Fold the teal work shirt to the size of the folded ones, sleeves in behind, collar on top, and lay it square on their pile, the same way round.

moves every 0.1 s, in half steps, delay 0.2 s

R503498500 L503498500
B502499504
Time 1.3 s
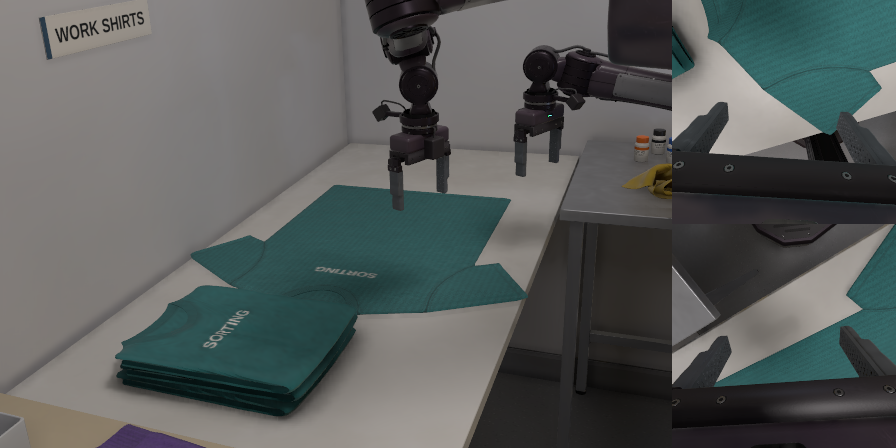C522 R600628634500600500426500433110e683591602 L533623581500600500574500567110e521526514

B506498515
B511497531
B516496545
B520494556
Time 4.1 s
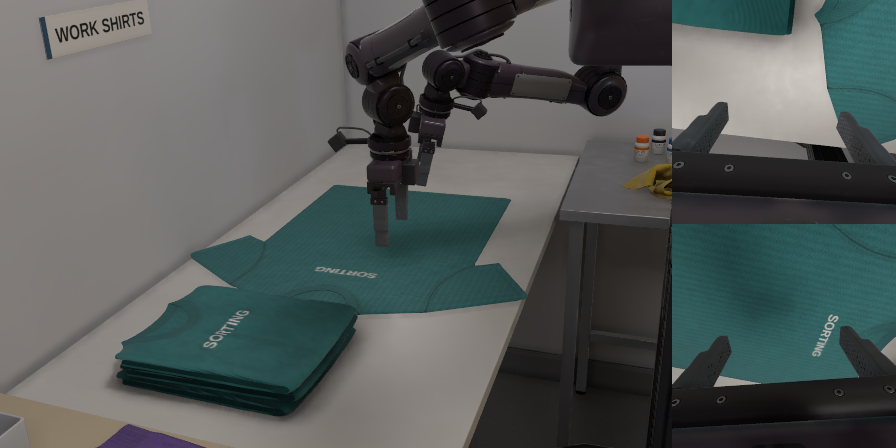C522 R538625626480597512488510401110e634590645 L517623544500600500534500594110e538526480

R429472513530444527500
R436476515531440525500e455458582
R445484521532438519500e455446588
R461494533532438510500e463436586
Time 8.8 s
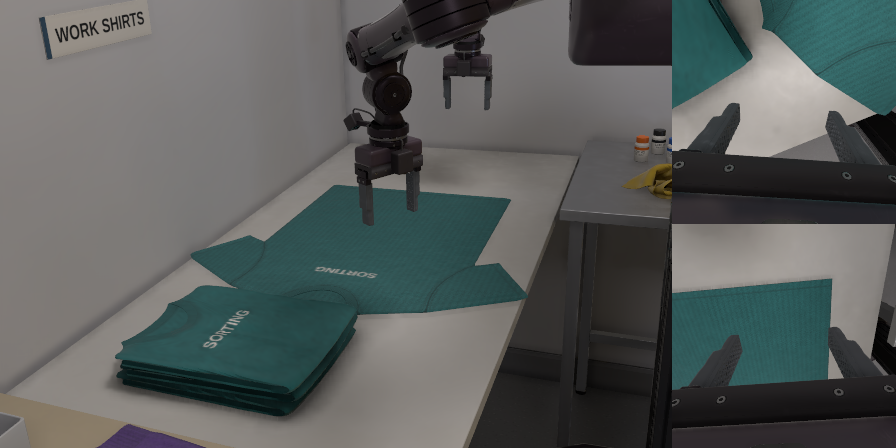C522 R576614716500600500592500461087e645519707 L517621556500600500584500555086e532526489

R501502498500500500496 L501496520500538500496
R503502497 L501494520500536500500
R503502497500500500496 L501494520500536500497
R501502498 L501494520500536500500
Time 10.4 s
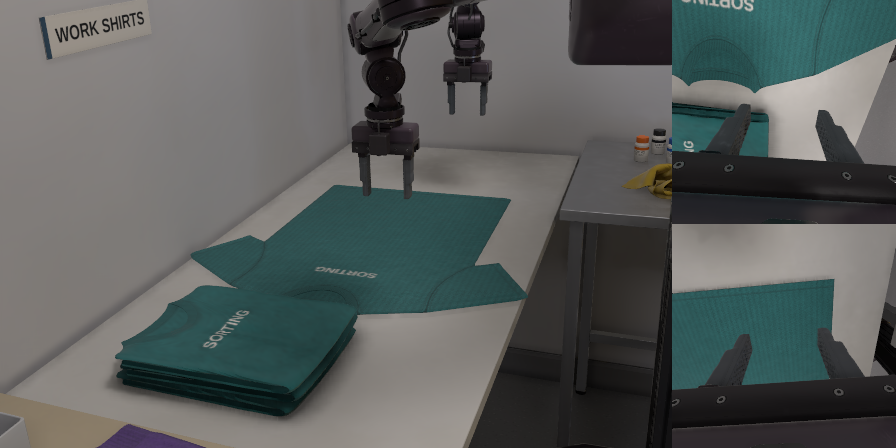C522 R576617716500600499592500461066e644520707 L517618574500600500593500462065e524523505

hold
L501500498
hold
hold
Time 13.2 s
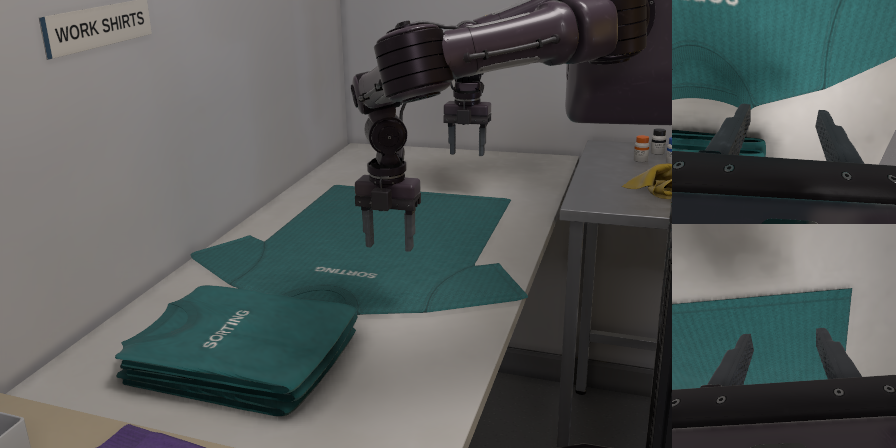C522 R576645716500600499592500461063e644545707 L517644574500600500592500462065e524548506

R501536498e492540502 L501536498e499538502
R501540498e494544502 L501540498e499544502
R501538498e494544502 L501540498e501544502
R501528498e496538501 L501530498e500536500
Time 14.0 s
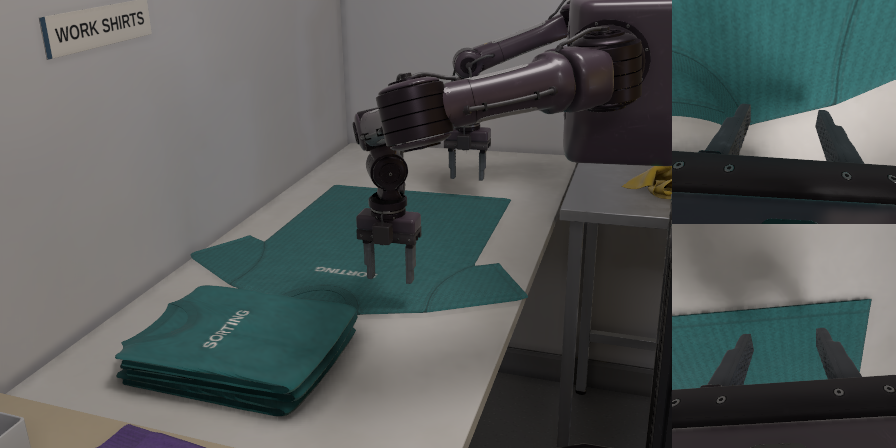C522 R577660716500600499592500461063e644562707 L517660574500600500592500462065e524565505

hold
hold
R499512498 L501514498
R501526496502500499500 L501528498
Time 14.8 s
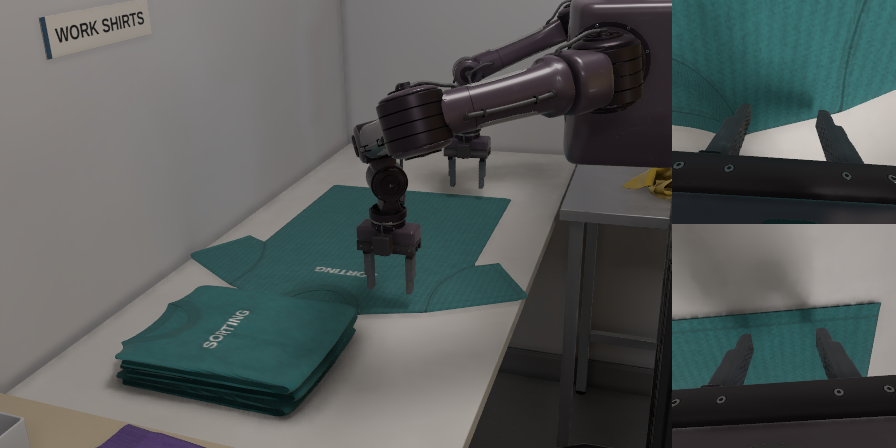C522 R576665716500600500592500461063e642563707 L517665574500600500592500461065e524567506

R501514498 L501518498
hold
hold
hold
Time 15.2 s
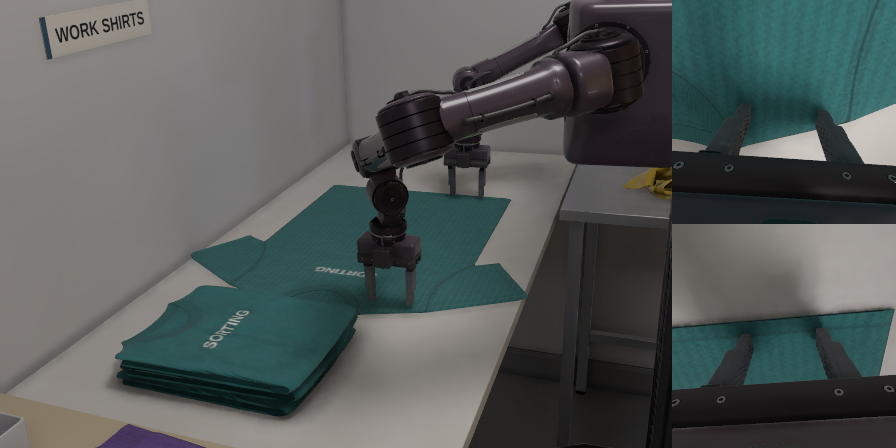C522 R576671716500600500592500461063e640565707 L517671574500600500592500461065e524571508

R501500498
L502500499
R501500498 L502502499
R501500498 L501502498
R501502498 L501502498
hold
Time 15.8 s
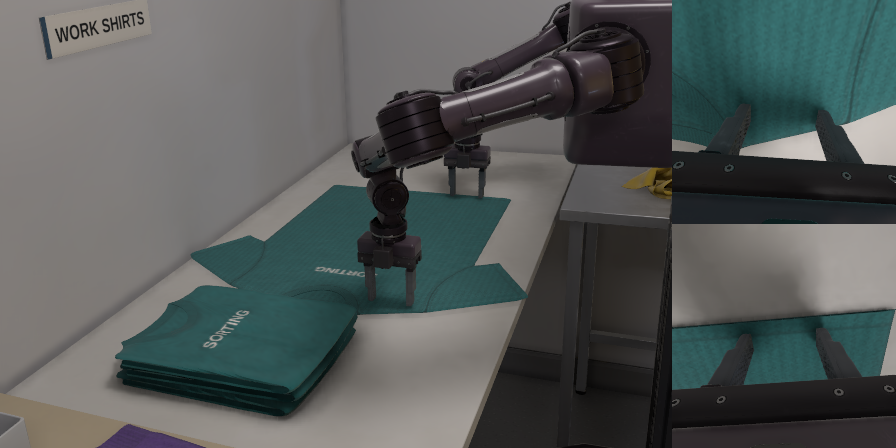C522 R576671716500600500592500461063e640565707 L517671574500600500592500461065e524571508

hold
R501500498 L501502498
hold
R501500498
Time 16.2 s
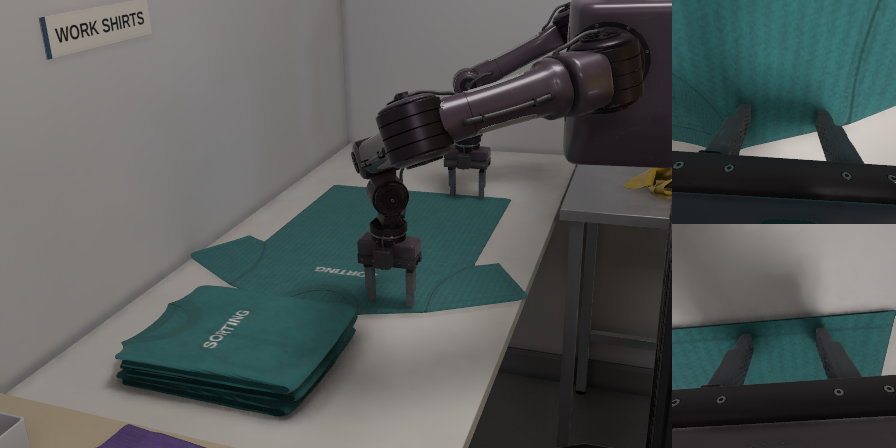C522 R576672716500600500592500461063e640565707 L517672574500600500592500461065e525571508

R501500498 L501500498
R501502498
L501502498
hold
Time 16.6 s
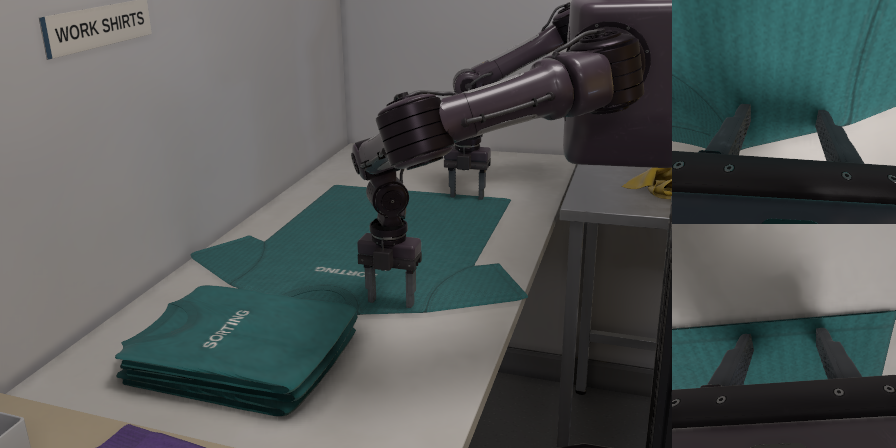C522 R576672716500600500592500461063e640565707 L517672574500600500592500461065e525571508

hold
L499498498502500499497
L499498498502500499496
L501498498500500500508
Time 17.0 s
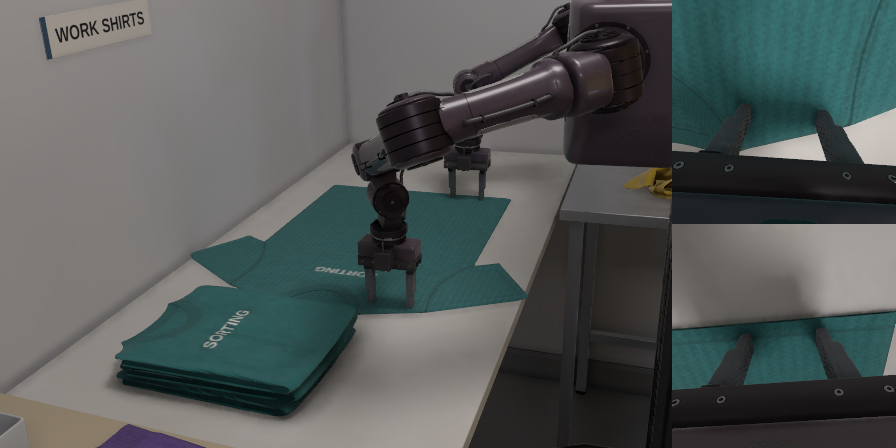C522 R576673716500600500592500461063e640565707 L517673574500600500592500461065e525571508

hold
hold
hold
hold
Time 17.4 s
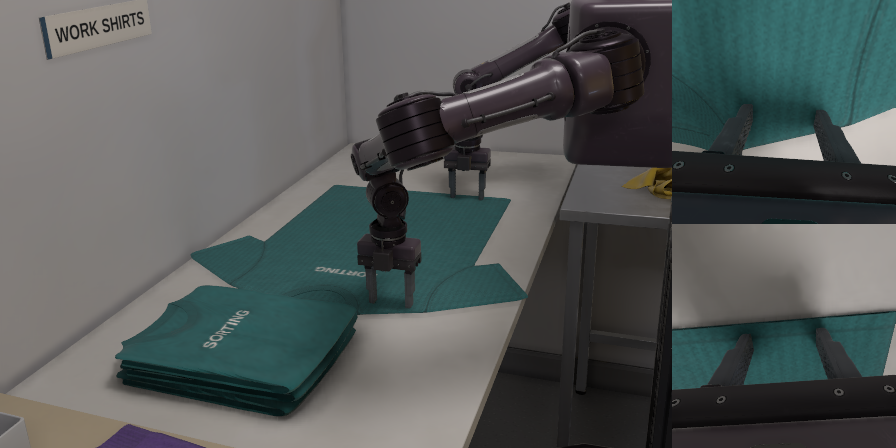C522 R576673716500600500592500461063e640565707 L517672574500600500592500461061e525571508

hold
L501500498
R501502498 L501502498
R501504498 L501504498
hold
R501502498
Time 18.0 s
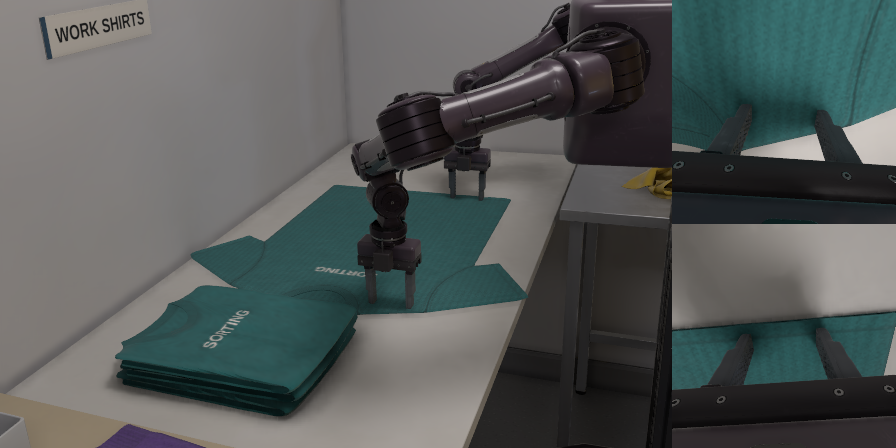C522 R576673716500600500592500461063e640565707 L517673574500600500592500461063e525571508

L501502498
R501504498
L501504498
R501502498500498500494 L501504498500500500493
hold
R501502498500500500493
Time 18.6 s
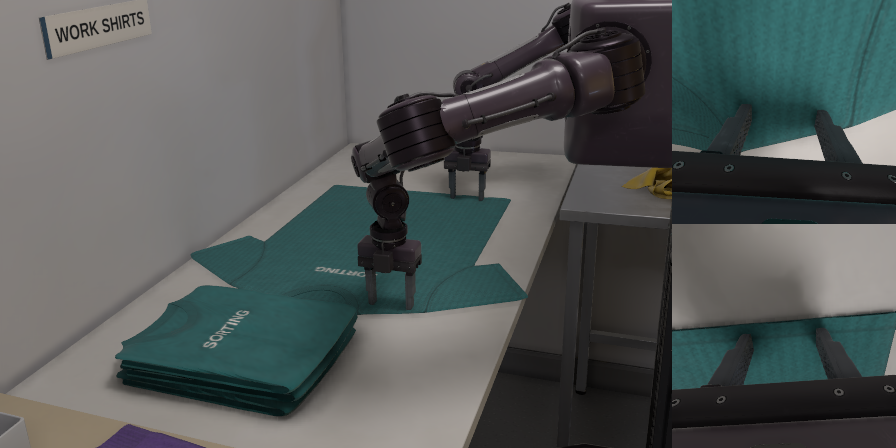C522 R576673716500600500592500461063e640565707 L517673574500600500592500461063e525572508

R501502498500500500504
hold
hold
R501502498500500500495 L501502498500500500494
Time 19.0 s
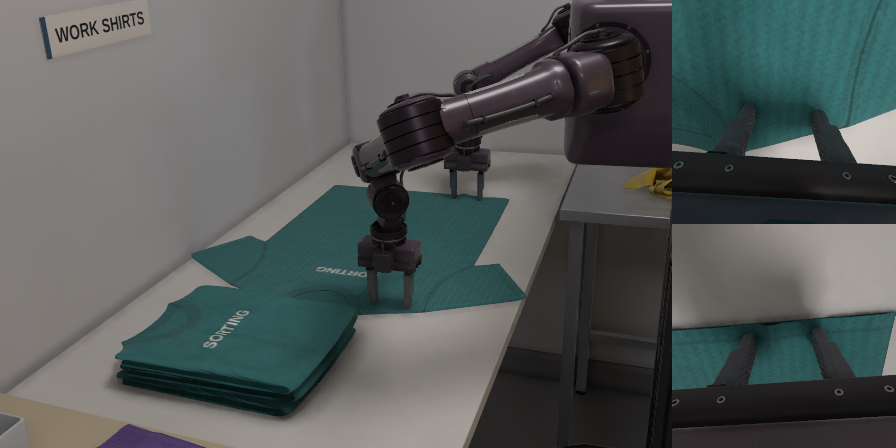C522 R576673716500600500592500462056e640565707 L517673574500600500592500461057e525572508

hold
R501502498500500500494 L501504498
hold
hold
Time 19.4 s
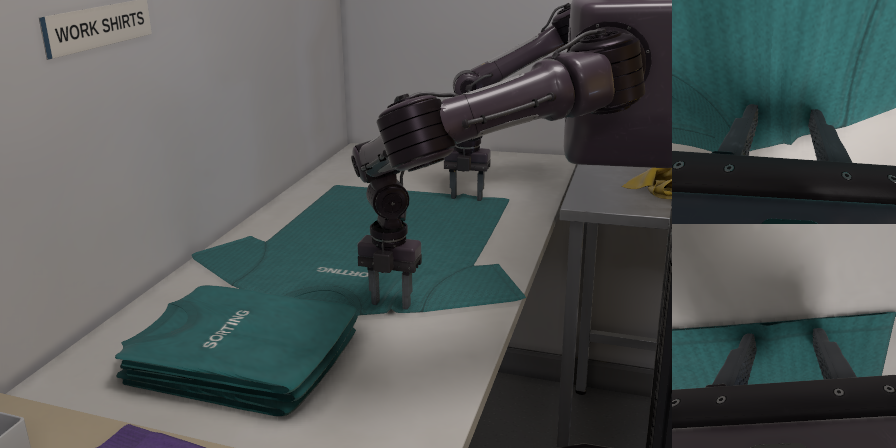C522 R576673716500600500592500462057e640566707 L517673574500600500592500461051e525572508

hold
R501502498502500499493 L501504498500500500493
hold
hold
L501502498
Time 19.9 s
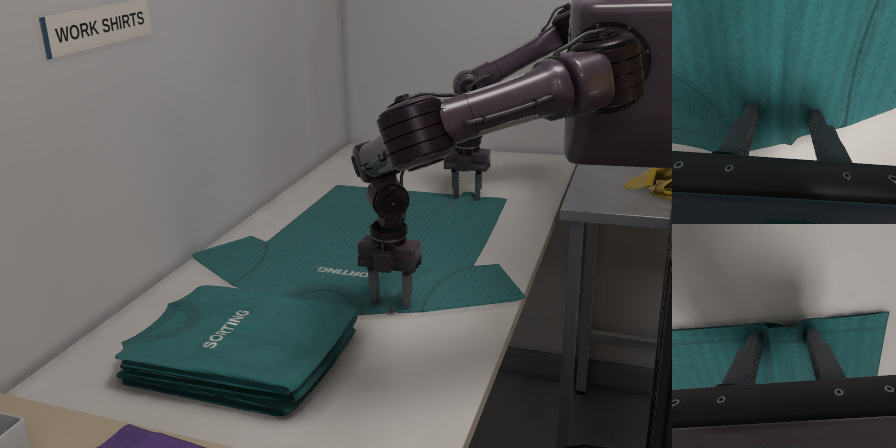C522 R576673716500600501592500462044e639566707 L517673574500600500592500461051e525572508

hold
L501504498
R503502497500500500494 L501504498500500500495
hold
hold
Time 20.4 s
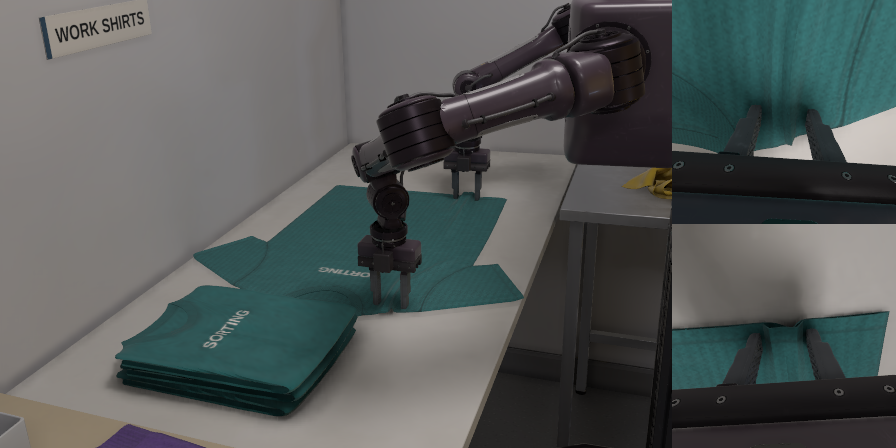C522 R576673716500600501592500462044e639566707 L517673574500600500592500461044e525572508

hold
hold
hold
R502502499500500500494 L501504496500500500493
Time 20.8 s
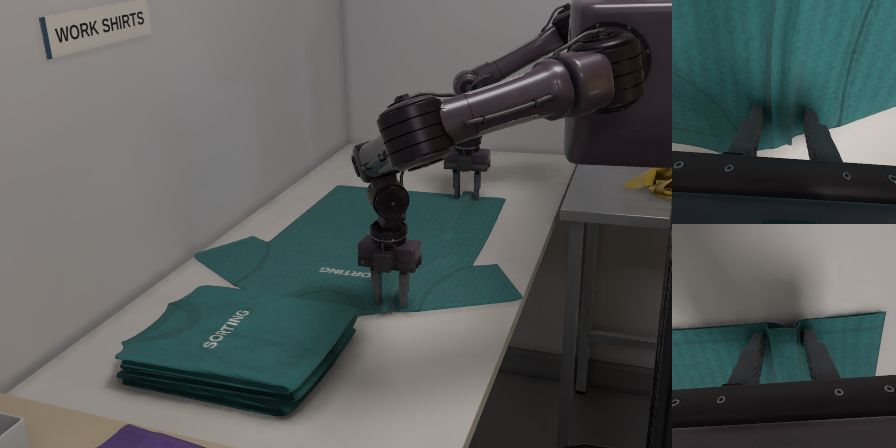C522 R576673716500600501592500462038e640566707 L517673574500600500592500461039e525572508

hold
hold
L501502498500500500504
hold
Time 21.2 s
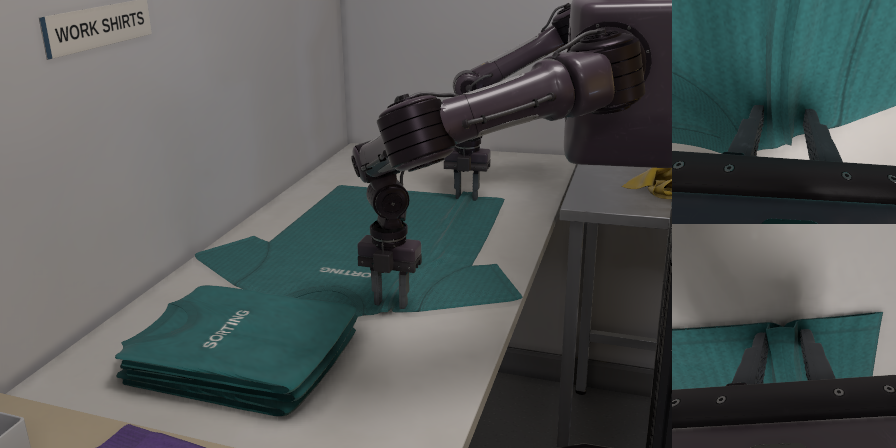C522 R576673716500600501593500462033e640566707 L517673574500600500592501461039e525572508

L501504498
R504502499500502500494 L501504498500500500494
hold
hold
hold
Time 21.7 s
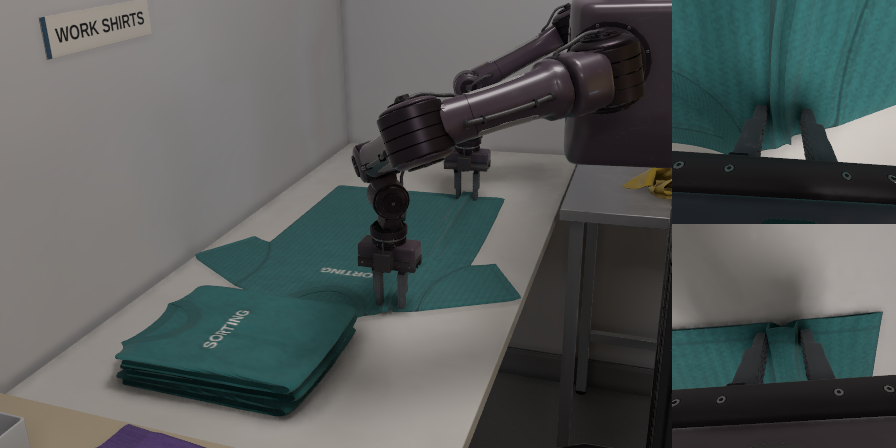C522 R576673716500600500592500461033e640566707 L517673574500600500592501461033e525572508

hold
hold
R501502498500500500494 L501502496500500500493
hold
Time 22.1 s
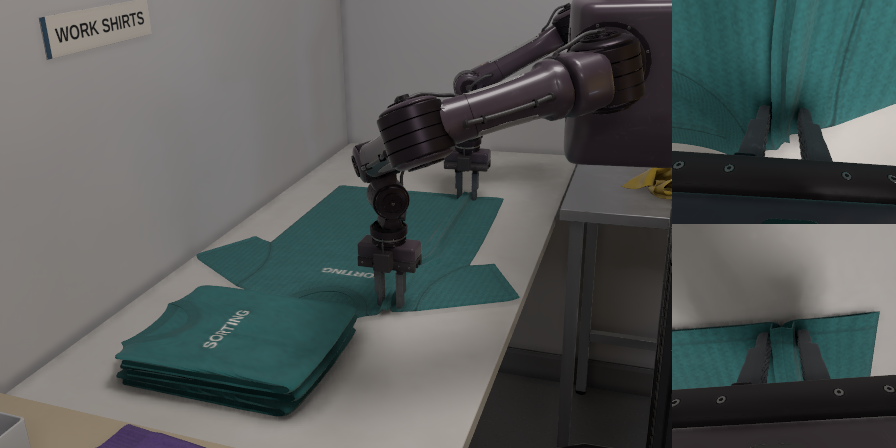C522 R576673716500600500592500461027e640565707 L517673574500600500592501461027e525572508

L501504498
hold
R502502499500500500493 L501504498500500500494
hold
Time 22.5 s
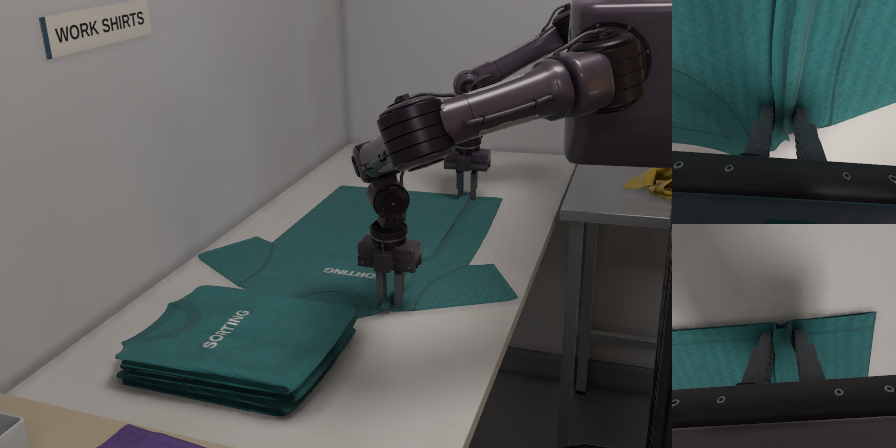C522 R576673716500600500592500461021e640565707 L517673574500600500592501461020e525572508

hold
hold
R501504498501500498495 L501504496499500498495
hold
R503502497500500500500
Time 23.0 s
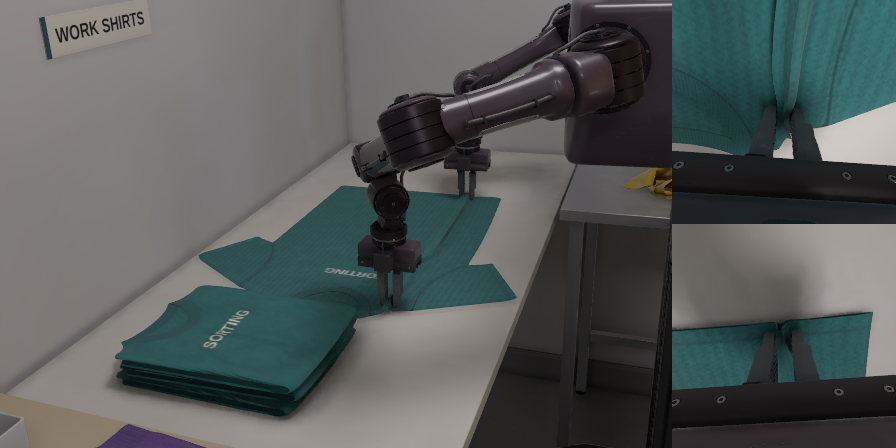C522 R576673716500600500592500461010e640566707 L517673574500600501592501461010e525572508

hold
R502504499500500500497 L501504498500500500496
hold
hold
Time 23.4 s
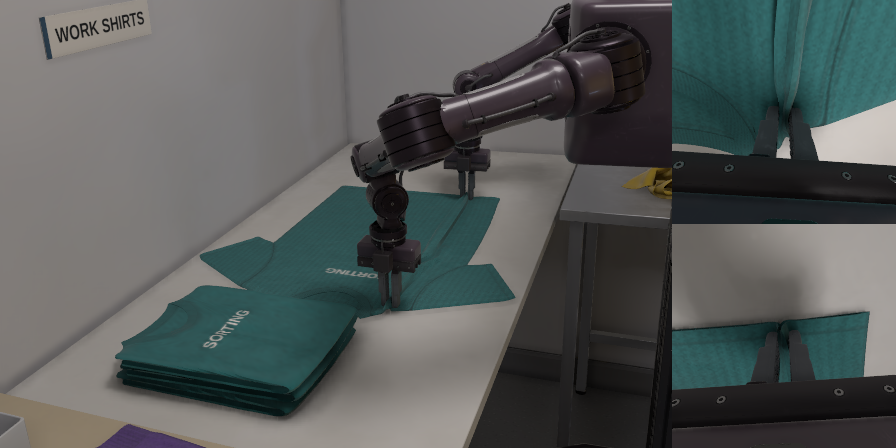C522 R576673716500600500592500461010e639566707 L517673574500600500592500461010e525572508

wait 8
L501502496
hold
L501504498
R504502499
hold
hold
R503504497
hold
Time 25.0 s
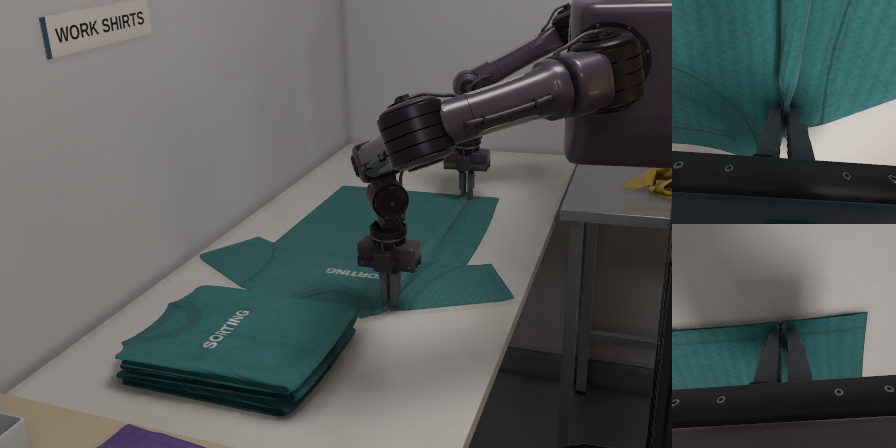C522 R576673716500600500592500461006e639566707 L517673574500600500592500461006e525572508

hold
hold
L501502498
hold
hold
L501504498
hold
hold
hold
L501502498
hold
L501504498
hold
hold
hold
hold
hold
L501502498
hold
L501504498
hold
hold
hold
hold
hold
L501502498
hold
L501504498
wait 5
L501502498
hold
hold
L501504498
hold
hold
hold
hold
R502494499 L499492498500498500500
R500484500 L497482497
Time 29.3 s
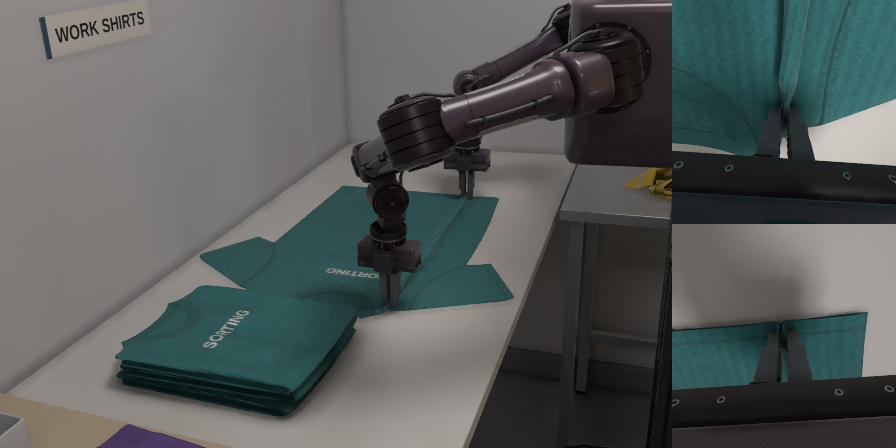C522 R576673716500600501592500461006e639566707 L517673574500600500592500461006e525572508

R496474501 L496474499500498500490
R496468501 L496470499
R496464501 L496466499
R494462502 L494464500
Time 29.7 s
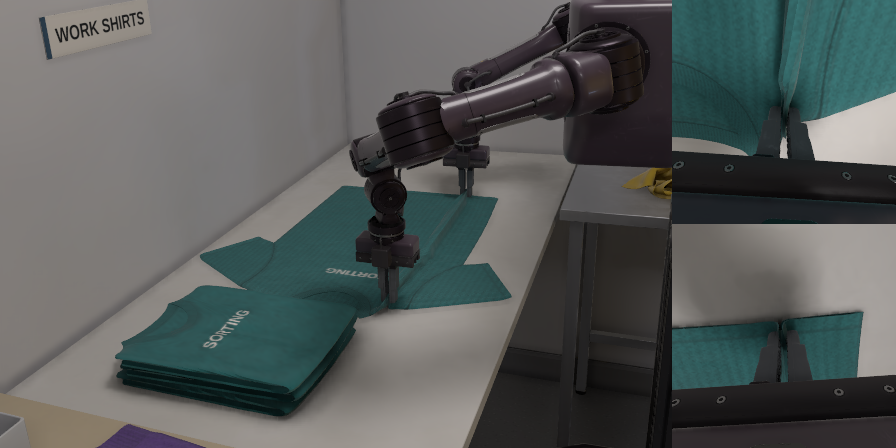C522 R576670716500600500592500461006e640565707 L516670574500600500592500462006e525570507

R490462503 L490462501
R491462504 L490462501
R489458505 L488460501e495470505
R489458505 L486460504e494458510
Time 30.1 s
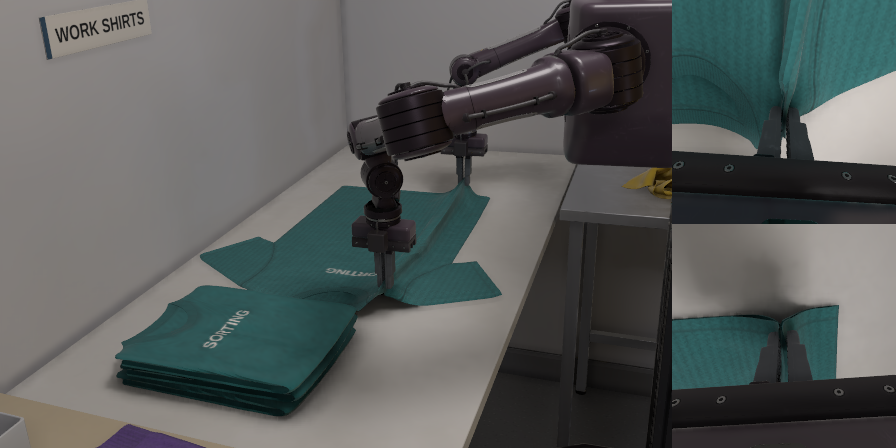C522 R575664717500600500592500461006e641563707 L515663575500600500592500462005e524567506

R485456506 L485456504e493454514
R483456507e486494502 L483456505e496454516
R479454508 L481456505e498456515
R479454508 L479454506e499456519
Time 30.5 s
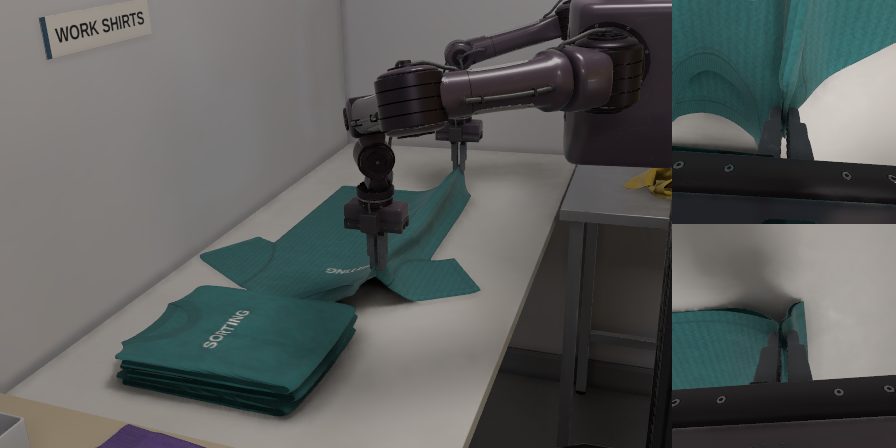C522 R571654719500600500592500461006e640562707 L511653576500600500592500462005e523559508

R477454508 L477454506e500454523
R475456509500500500500e469484500 L475456507e501458520
R475456509e465472501 L475458507e504456522
R475456509e465464499 L475458507e504458524
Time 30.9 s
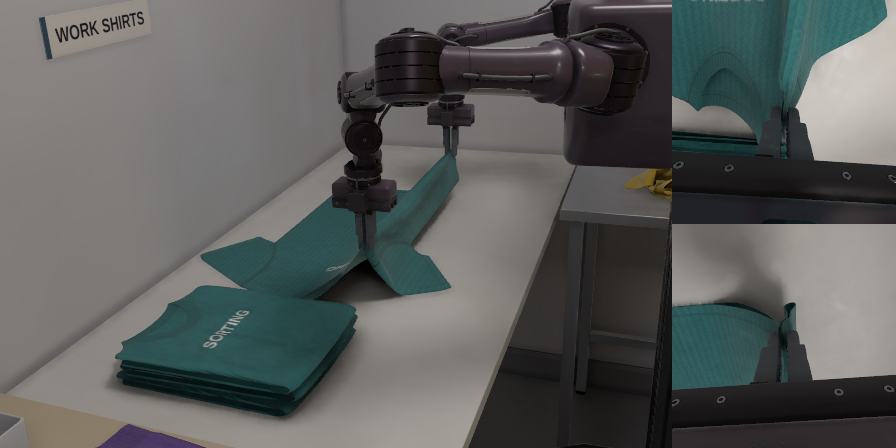C522 R566644721500600500592500461006e637560708 L506643578500600500592500462005e523549510

R477458508e464464497 L475458507e504470522
R477460508e464464495 L477460506
R477460508e465472495 L477464506499500502500
R477462508501500502500e467474494 L477464508
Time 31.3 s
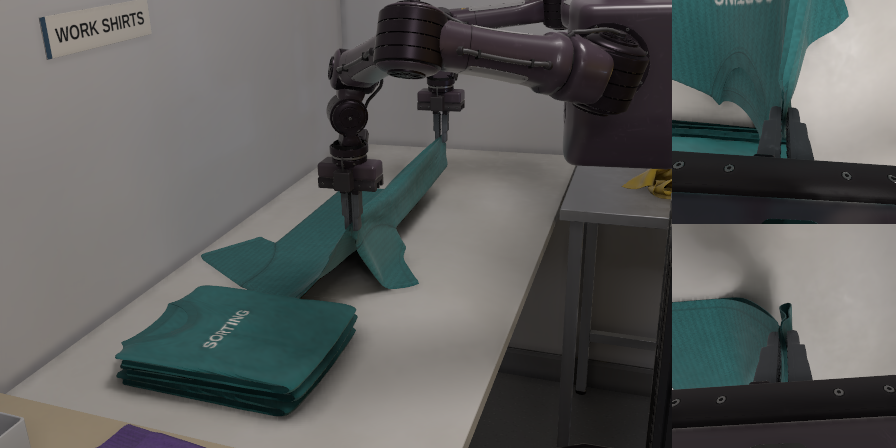C522 R560635723500600500592500461006e631553708 L500634580500600500592500462005e525540514

R477466508501500504500e473476493 L477466508501500504500e505476517
R477466508503500503500e473478493 L477466508e507472519
R479468508503500503500e476482494 L479468506501500504500e507478517
R479470506503500503500e476484494 L479470506502500506500e504486515
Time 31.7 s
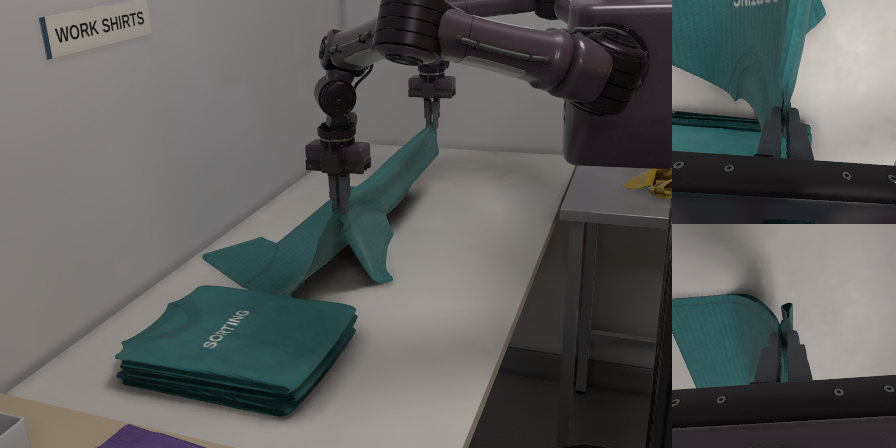C522 R555627726499600500592501461006e626547706 L495627583498600500592502462005e525535517

R479472508501500504500e478482493 L479474506e504490514
R481474505501500504500e479478491 L479476506503500503500
R483476507503500505500e481480492 L483478505503500503500
R483478505e484492494 L485478504502500506500
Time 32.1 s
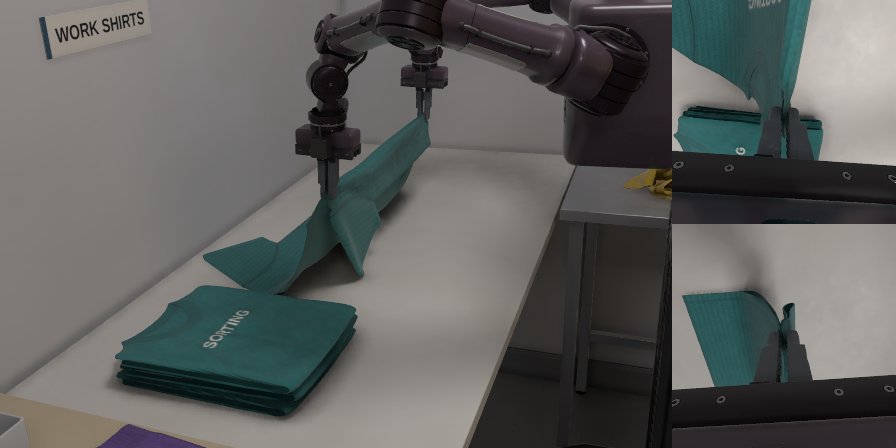C522 R550621728496600501592504461006e622543705 L490620585496600501592505462005e527531520

R486480504503500503500e480494495 L486482504
R488484503501500504500 L488484503501500504500
L494492500
R499496498 L499496498
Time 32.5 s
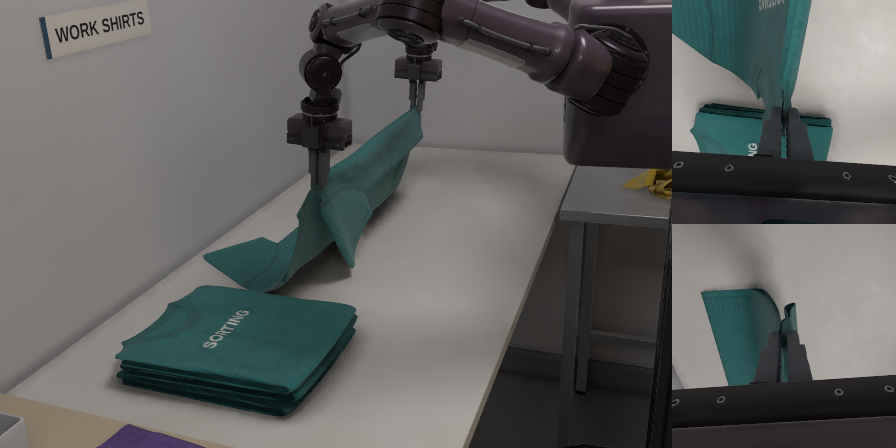C522 R546617729494600503592507462006e620541704 L486616586493600503592508462005e527529521

hold
hold
hold
hold
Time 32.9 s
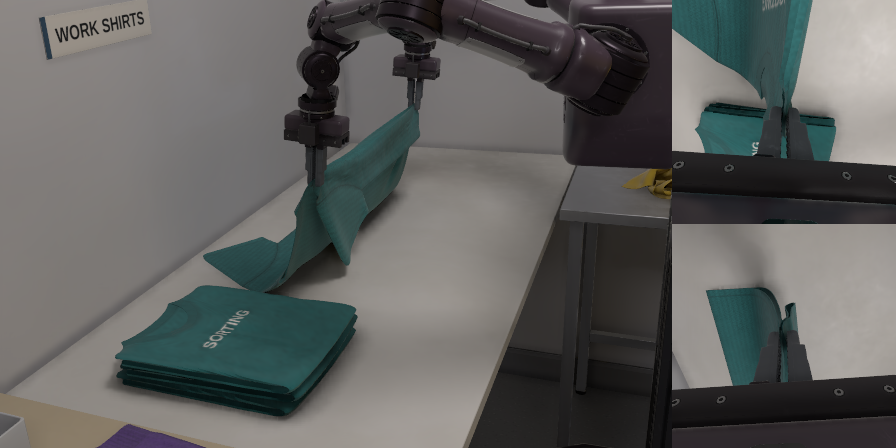C522 R544615730492600503592508462006e620540704 L484615587492600503592509462005e527529521

hold
hold
hold
hold
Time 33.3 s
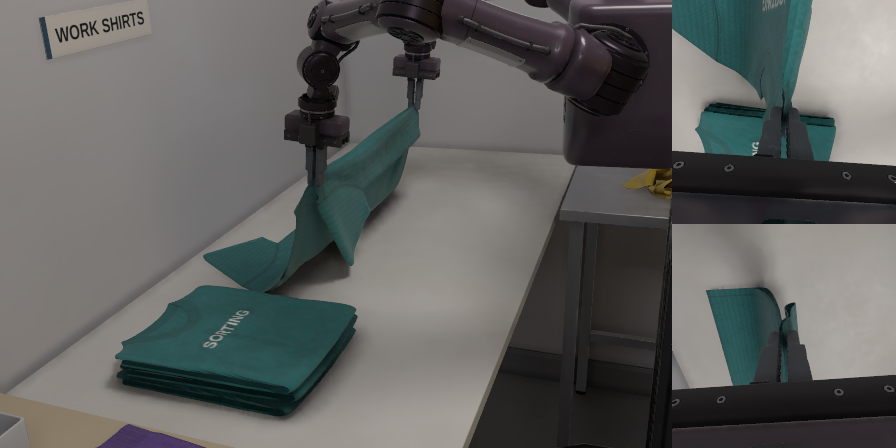C522 R544615730492600503592508462006e620540704 L484615587492600503592509462005e527529521

hold
R501496498
hold
hold
hold
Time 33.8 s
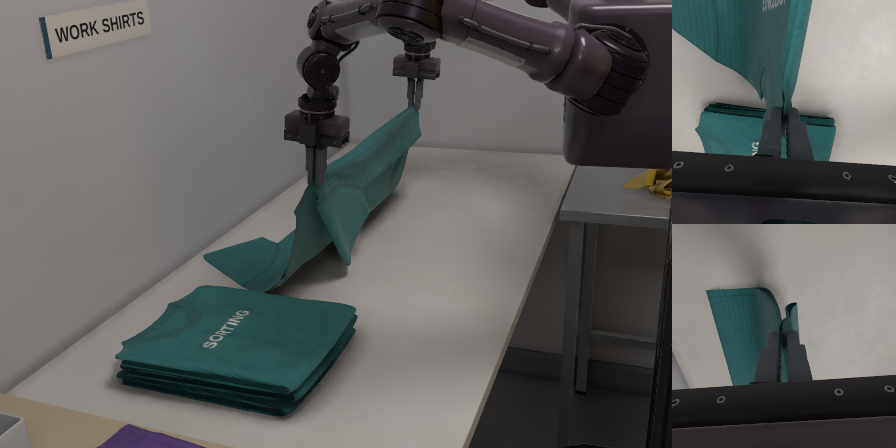C522 R544615730492600503592508462006e620540704 L485615587492600503592509462005e527529521

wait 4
R509502494502500501500 L507504494
R516506492 L514508490502500501500
R520508491503500503500 L520510489
R522508488503500503500 L522510488503500503500
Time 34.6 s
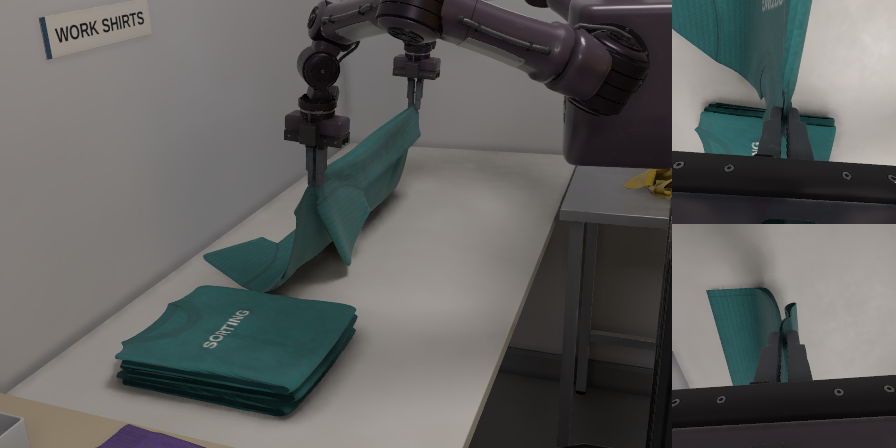C522 R544615730492600503592509462006e621540704 L485615587492600503592509462005e527529521

R524510488503500503500 L522514490
R524512488501500504500 L522514488501500504500
R524514490501500504500 L522516488502500506500
R524516490503500503500 L524516488
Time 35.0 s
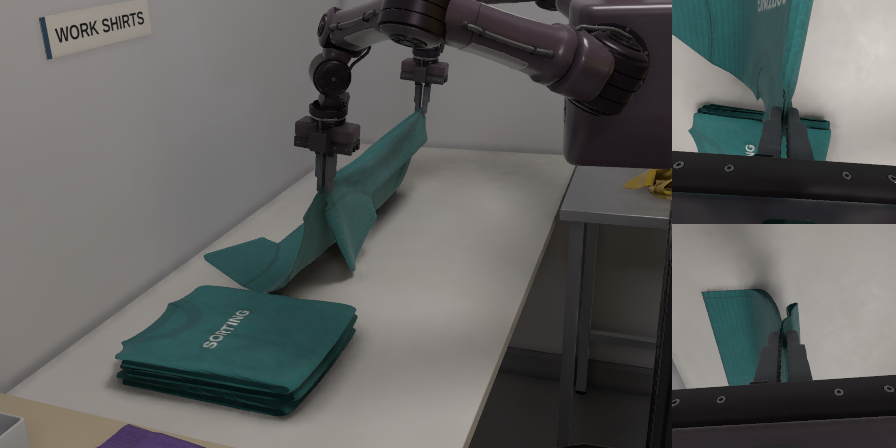C522 R549618728490599505592512462006e628543706 L489618585490599505592511462005e527531516

R526516487502500506500 L524518488503500503500
R526518487502500506500 L524520488503500505500
R526520487503500505500 L526522487502500506500
R526522487 L527524487502500506500
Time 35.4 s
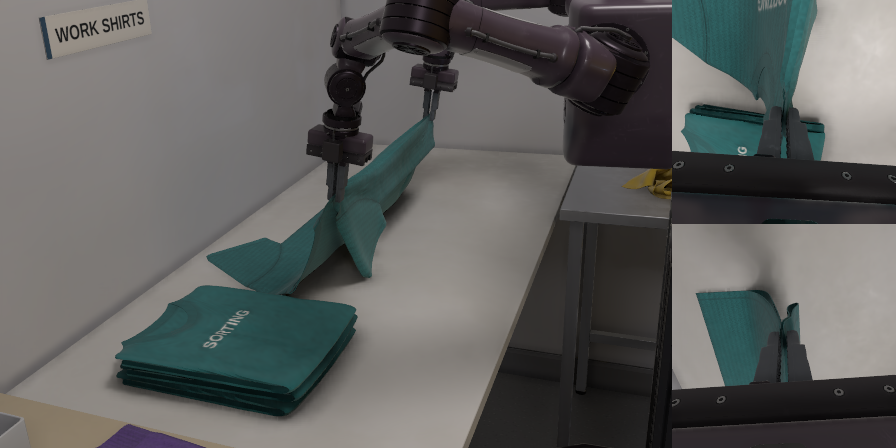C522 R554622726486599506591515462006e636547707 L494622583487599506591515462005e528532511

R526522487501500504500 L527524487
R526524487502500506500 L526526487503500503500e501506489
R527526487503500505500 L526528487503500505500
R530528488503500505500 L527526487502500508500
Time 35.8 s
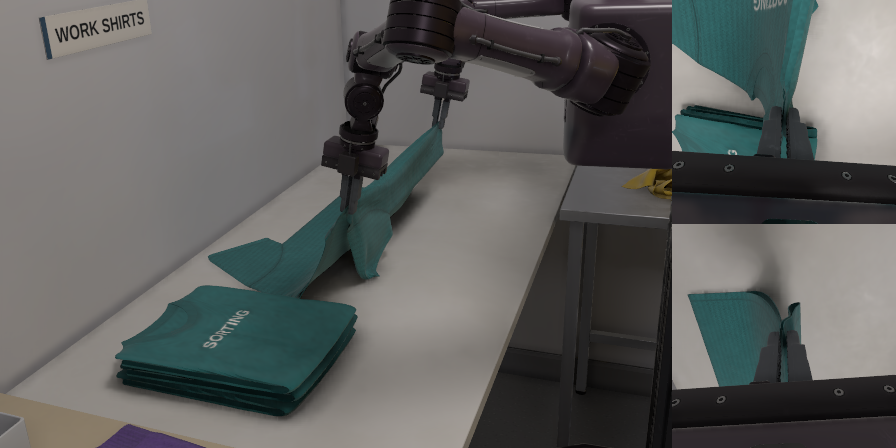C522 R559627724483598508591519462006e644552707 L499628581483598507591518462005e528535507

R527528487502500506500 L527528485502500506500
R527528487502500506500 L527530485503500505500
R527528487503500505500 L527532487503500505500
R528530488504500507500 L527530487502500508500
